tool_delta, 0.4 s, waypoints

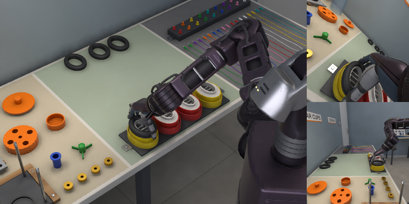R -44 1005 1007, -2 100 2, -63 -3 78, 81, tips 13 -18 100, 18 92 103, 3 94 103, -11 90 102, -23 88 85. Base. Camera 1061, -1 67 74, 100 1 0

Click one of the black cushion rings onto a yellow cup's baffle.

R500503472501500498498t500511504i500498501m500489502r500492501l500493504 B500500500
